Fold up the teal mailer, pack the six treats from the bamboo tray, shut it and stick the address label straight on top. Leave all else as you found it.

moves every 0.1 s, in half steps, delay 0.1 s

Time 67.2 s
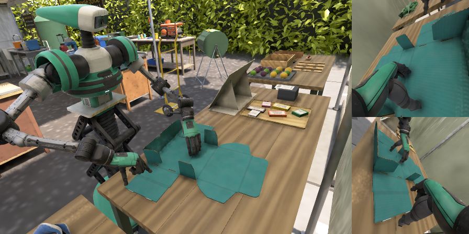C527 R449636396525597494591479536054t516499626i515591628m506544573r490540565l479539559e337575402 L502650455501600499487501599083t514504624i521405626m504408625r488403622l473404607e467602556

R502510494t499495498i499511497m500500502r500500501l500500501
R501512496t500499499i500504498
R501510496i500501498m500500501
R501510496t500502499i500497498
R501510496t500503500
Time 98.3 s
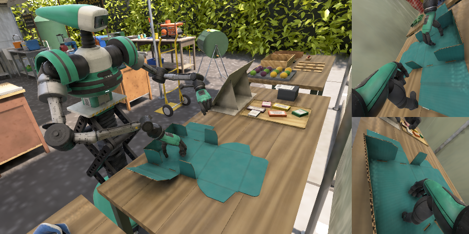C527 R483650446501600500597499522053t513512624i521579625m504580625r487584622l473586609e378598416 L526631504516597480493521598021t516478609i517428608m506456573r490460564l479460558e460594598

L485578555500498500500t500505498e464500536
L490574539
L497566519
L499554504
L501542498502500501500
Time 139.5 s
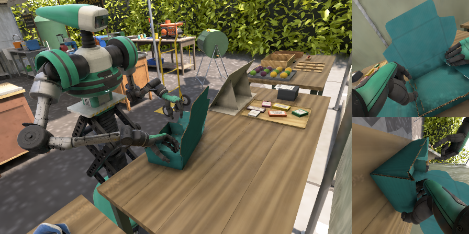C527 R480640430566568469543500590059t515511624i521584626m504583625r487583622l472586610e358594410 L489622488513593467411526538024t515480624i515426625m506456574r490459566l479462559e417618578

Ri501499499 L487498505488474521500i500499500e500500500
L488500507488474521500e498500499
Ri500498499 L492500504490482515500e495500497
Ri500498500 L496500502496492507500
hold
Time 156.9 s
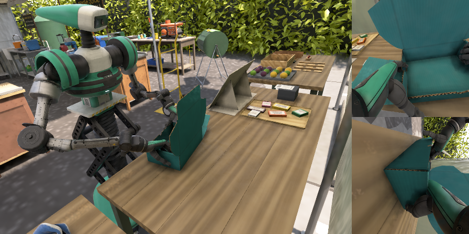C527 R478647427562571466548499587008t513533625i520555624m504556624r487555621l472556609e357596411 L489643487486589457404497526096t515524616i521382617m499377616r487382615l471386594e424617582

Rt501500499i500503500m500503500r500503500l500503500 Li485490491
Rt501500499
hold
Rt501499499i500502500m500502500r500503500l500502500
Ri500502500m500502500
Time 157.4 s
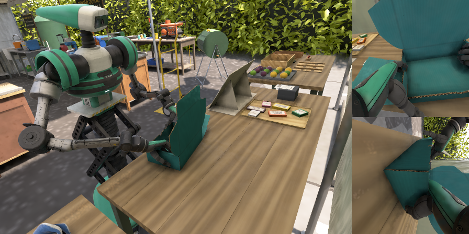C527 R479647428562571466548500588015t513530624i520559624m504559624r487559621l472560609e357596411 L489643487485589457404497526096t515524616i521383617m499377616r487382615l471386594e424617582

Rt501498500i500504500m500504500r500505500l500505500
Ri500504501m500504501r500505500l500508500
Rt501499501i500504501
Rm500502501
Ri501502500
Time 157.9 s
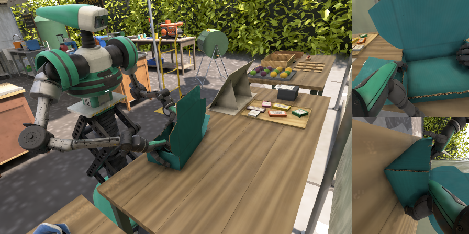C527 R479647428562571466548500588023t514528624i521565625m504565625r487566621l473569609e357596411 L489643487485589457404497526096t515524616i521383617m499377616r487382615l471386594e424617582

Rr500500501 Li486490491
Rm500501500
L494504494498504506500t500503498i485486487m517534504r501496497l500496497
L496494495504506498500t500504498i485484486m517533504
L499484494508506488500t500503498i486484486m517533504
Rt501501500 L502474494511506483500t500505497i486481482m518527502r501495496l499496496
L503464495514506483500t500503498i487483484m518527503r501497498l500498498
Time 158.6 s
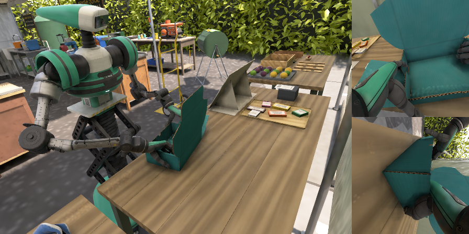C527 R478648427562571466548500588025t514527625i521566625m504566625r487566622l473569609e357596411 L489641487492593464404502527096t515528614i520380615m499379616r487379612l471381591e425617582

L502450497517506485500t500505495i487480480m519522501r501495496l499496496e531500490
L502440497518506488500t499503496i488481481l500499498e539500485
Rt501502499 L507448504513514485500t499502497i489482482m519522502
L512464515505524482500t500498502i495492494m514513504r501501501l500500501
Rt500502500 L514478522501530481500t500494505i499500500m507505503
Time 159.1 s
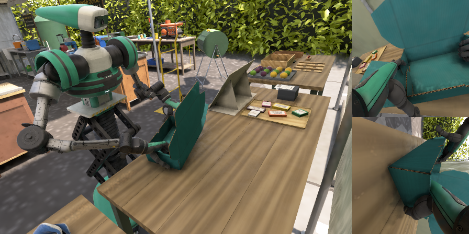C527 R478648427563570467547499588024t515527624i521566625m504566625r487566622l473569609e357595411 L490631488502598480406509534096t515534608i520373609m500375612r487373608l471380589e433616579

L515484524500532483500t500486508i499507504m504504502r500503502l500501500
Rt500503500i500499500m500499500r500496500l500495500 L517488526500532483500t501477511i498513506m503506503l500500501
R500516500t500505499i499498500r500495500l500494500 L519490525501532481500t501478510i498512505m502505502r500502502l501501502
R500510500t500503499i500499500r500498500l500497500 L518490527502530482500t501477508i498511504m502505502
R498502499t500498500i500501500m500502500r500504500l500504500 L518490527502530482500t500483505i498507503m502504502r500504503l501504504
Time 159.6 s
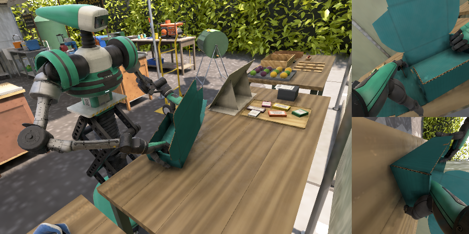C527 R478648427563570467547499588021t515530624i521566625m504565625r487563622l473565609e357595411 L495627495514597481423523559096t516513621i522385616m502382615r487376610l471380589e438609595

R499496497t500492501i500506500m500506500r500510500l500510500 L518492527502530482500t500484503i499506503m501505503r500505504l501504504
R499488497t500495501i500503500m500503500r500505500l500506500 L515492527502530482500t500490501i500505503m500505503r500503502l500501501
R499470497t500490500i500507500m500507500r500508500l500508500 L515490527502530482500t500493500i500505503m500504503
R499452497498500499500t500495500i500502500m500502500r500502500l500502500 L515490527502530482500t498531490i500487496m500494500r500501500l499500500
R497442501506500509500t500493500i500506500m500506500r500506499l500506500 L517492528502530482500t496533491i500487497l500501501
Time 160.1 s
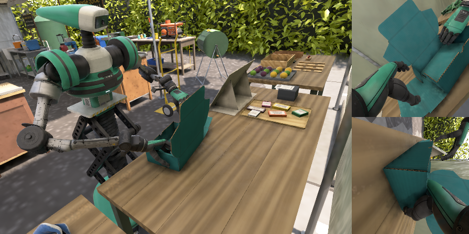C527 R478645427564569465548500588032t515523624i521570625m504570625r487571622l473573609e356595411 L500624502525594478448532579083t517490626i521395621m504389619r487381614l472384594e444594611

R496440502511500519500t500499500i500502500m500502500r500502499l500502500 L517492528502530482500t499525492i500492498m500496500r500502502l500502502
R495444504515500527500t500497500i500505500m500504500r500505500l500504500 L517492528502530482500
R495450504516502530500t500499500i500502500r500502500 L517492528502528482500i500502502m500502502l500502502
R499464509514504526500t500497500i500504500m500504500r500503500l500504500 L515494524503524485500t500498501i500502501m500501500r500502501
R501482513512508518500r500502500 L511496519503520488500t500491504i500506503m500503501
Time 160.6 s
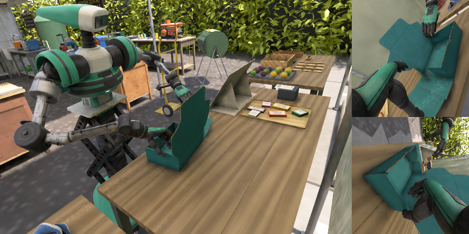C527 R477630428550582473548500588044t515517624i521576625m504576625r487577622l473579609e361590406 L505621509534590471479537590096t515522617i521384618m504384620r487383616l472387596e453569621

R501490513512510515500t500498500 L510494517502518489500t500499501i500501500m500501500
R501492510509508511500 L506494509502512494500e510466499
R501496506504504505500 L501498503501506498500t500504498m500499500e497502501
Le491518503
Le485528504
